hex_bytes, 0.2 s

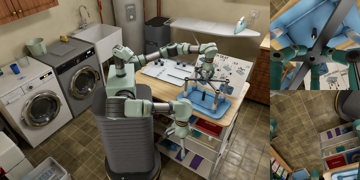R 151 841 597, 0 100 0, 1 0 100, 142, tips 0 -82 147, 71 41 147, -71 41 147. L 443 887 1166, 1 100 -2, -72 2 69, 30, tips 0 21 145, 21 -12 146, -21 -12 145. Base. Camera 1952, -6 63 78, 100 9 0

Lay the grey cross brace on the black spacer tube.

8008008008008008000008008008008008008008008008007FF800845800800800E53800800800800800800800800800800800800
